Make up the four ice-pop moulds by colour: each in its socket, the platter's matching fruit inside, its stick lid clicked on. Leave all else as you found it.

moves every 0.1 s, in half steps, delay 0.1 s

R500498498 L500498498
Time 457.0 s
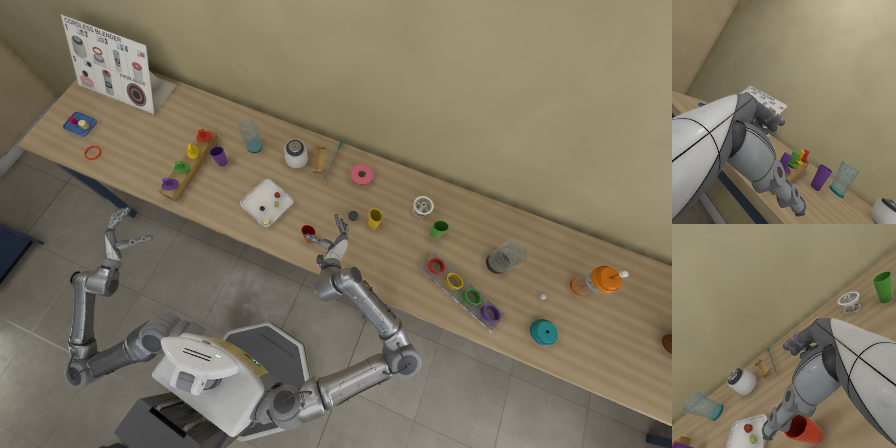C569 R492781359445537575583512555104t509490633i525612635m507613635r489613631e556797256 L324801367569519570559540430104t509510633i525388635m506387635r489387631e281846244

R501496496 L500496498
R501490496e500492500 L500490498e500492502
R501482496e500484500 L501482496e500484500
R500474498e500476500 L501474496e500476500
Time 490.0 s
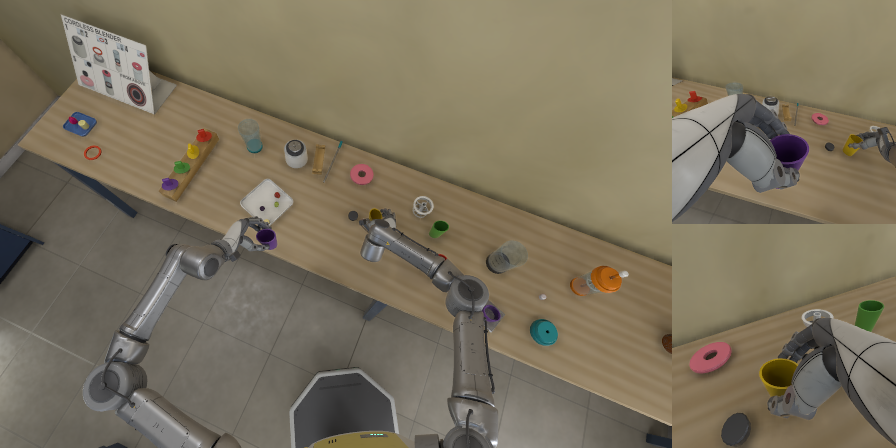C569 R543820386472577558590501543052t513517634i525585636m507585635r489585631e595748293 L448761343566575506509500400041t514478634i525421636m506421635r489426631e375727237

Ri500495500m500495500
Rt501505500i500494500m500495500r500495500
Rt501504500i500494500m500495500r500496500
Rt500499500i500498500m500499500r500496500
Rt500504499i500498499r500495500
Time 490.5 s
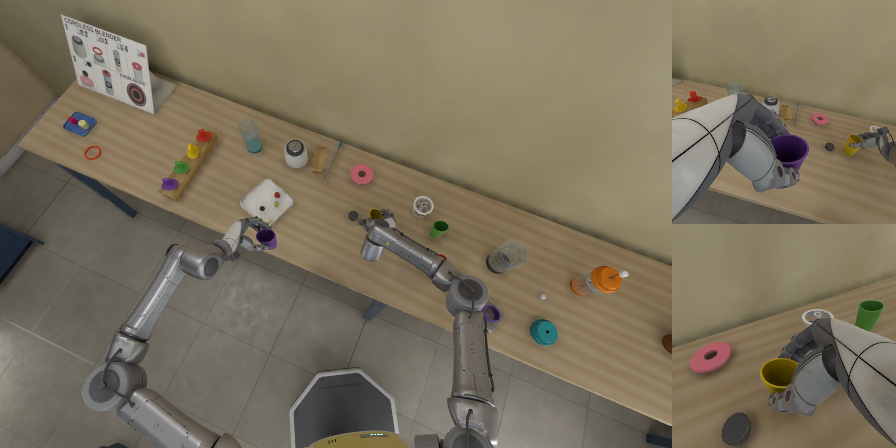C569 R543820386472577558590501543042t514521634i525579636m507579636r489579631e595748293 L448761343566575506509500400041t514478634i525421636m506421635r489426631e375727237

Rt500506499m500500499
R501494496502498500500t501508499i500497499m500498499r500497500
R496470489502492500500t500506499e507466507
R489444478500486500500e517446511
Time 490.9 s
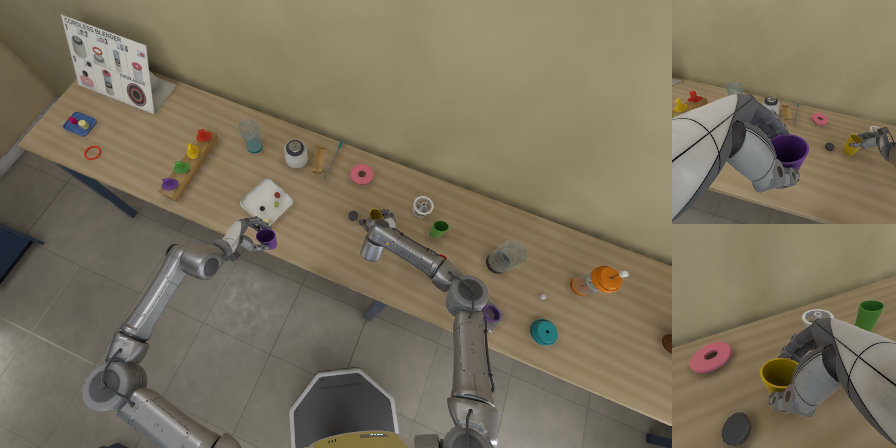C569 R543820385471576558590500544041t514522634i525579635m507580635r489575631e595748293 L448761343566575506509500400041t514478634i525421636m506421635r489426631e375727237

R474428460500480500500
R461430439500472500500
R452432430500468500500
R449436427498466500500
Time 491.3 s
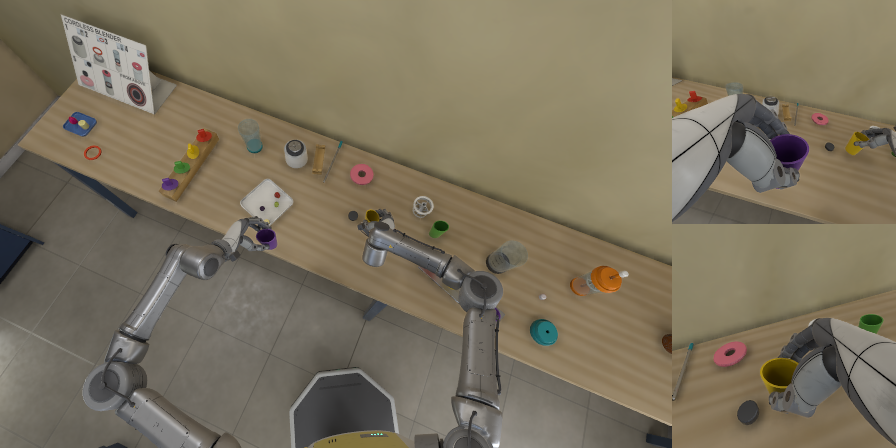C569 R537807378464576554583500556041t514522634i525578635m507579635r489574631e602737294 L448761343566575506509500400041t514478634i525421636m506421635r489426631e375727237

R447440427498466500500
R447442427500466500500
R447442427500468500500
R448446429500468500500
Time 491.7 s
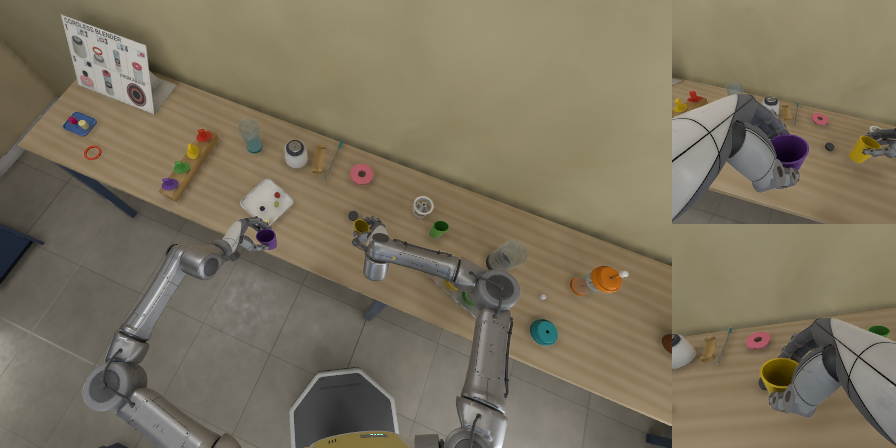C569 R525795363452576544567500574041t514522634i525578635m507579635r489574631e608728293 L448761343566575506509500400041t514478634i525421636m506421635r489426631e375727237

R457454439500472500500
R465464450500478502500
R480478471498488502500
hold
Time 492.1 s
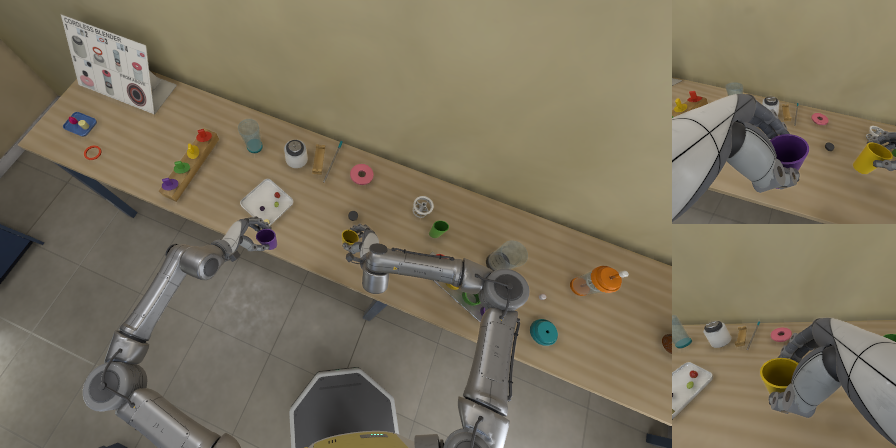C569 R514785350445576534552500585041t514522634i525578635m507579635r489574631e609722293 L448761343566575506509500400041t514478634i525421636m506421635r489426631e375727238

R502496498500498500500
R504498499
hold
R503498496
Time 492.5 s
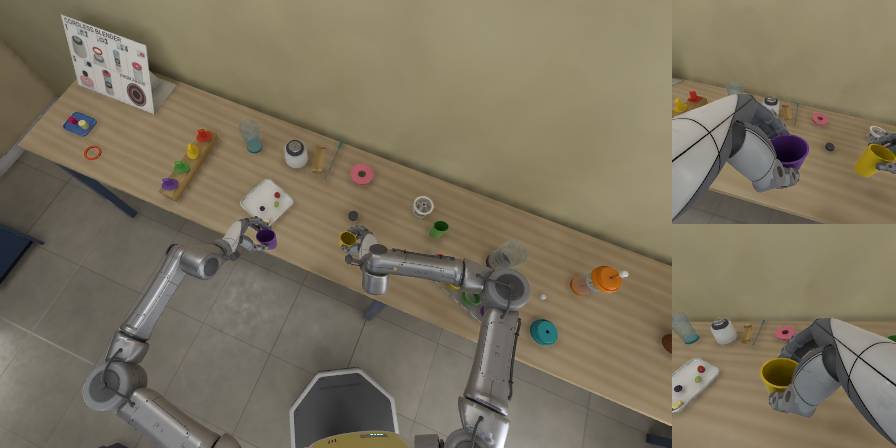C569 R513785349444576532550500587041t514522634i525578635m507579635r489574631e610722293 L448761343566575506509500400041t514478634i525421636m506421635r489426631e375727238

hold
B500497499
B501490495
B502478490
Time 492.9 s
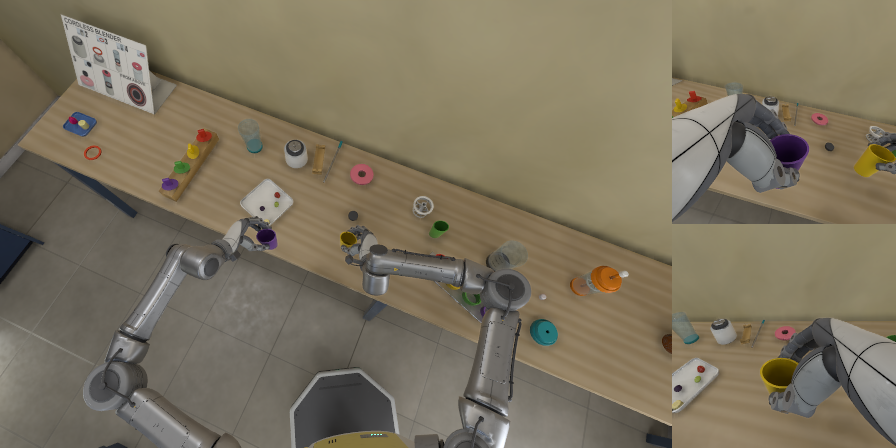C569 R514785349444577532550500586041t514522634i525578635m507579635r489574631e610722293 L448761343566575506509500400041t514478634i525421636m506421635r489426631e375727238

B503466485
B503456480
B504447476
B504440473
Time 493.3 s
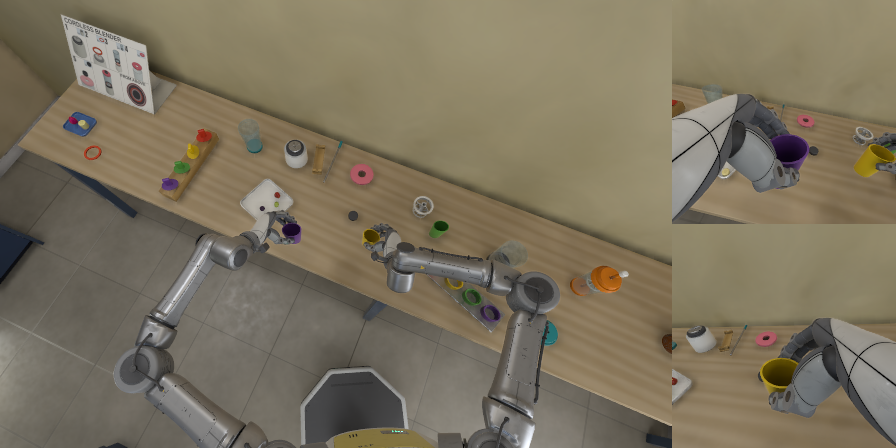C569 R543785353446576536555500583041t514522634i525578635m507579635r489574631e636722290 L477761350566575502503500400041t514478634i525421636m506421635r489426631e398726250

B505435471
B505433469
B505432469
B504434470
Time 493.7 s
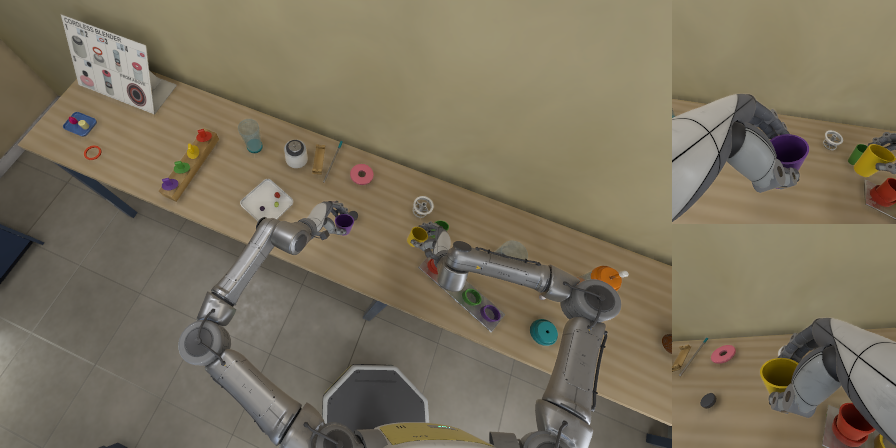C569 R580785354449576540561500579041t514522634i525578635m507579635r489574631e663722286 L514761357566575497496500400041t514478634i525421636m506421635r489426631e423727261

B504438472
B504444474
B503451477
B503461482
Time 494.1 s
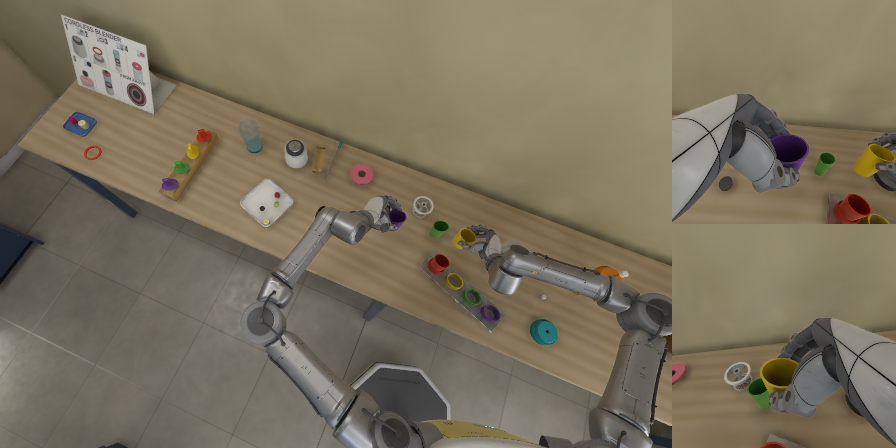C569 R620785353452576543567500574041t514522634i525578635m507579635r489574631e698722278 L555761361565575492488500401041t514478634i525421636m506421635r489426631e457727273

B502472487
B501483493
hold
hold
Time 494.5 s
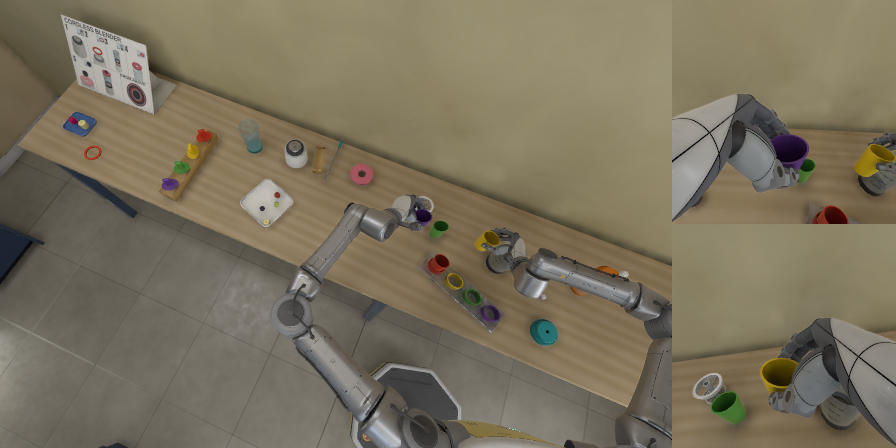C569 R637785351453576545570501572041t514522634i525578635m507579635r489574631e715722273 L572761361565575490484500401041t514478634i525421636m506421635r489426631e473727277

hold
hold
hold
Lt500494499m500502500
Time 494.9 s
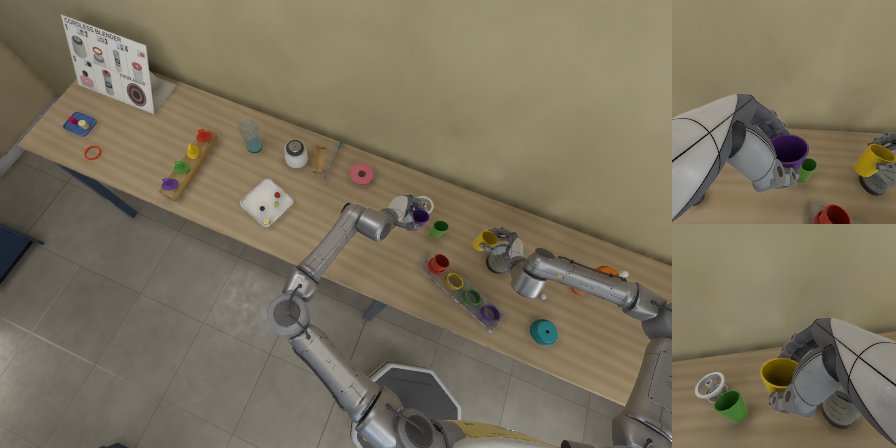C569 R635785351454577545570500572041t514522634i525578635m507579635r489574631e715722273 L569761361566575490485500401041t514478634i525421636m506421635r489426631e473727277

hold
hold
hold
Lt500494499
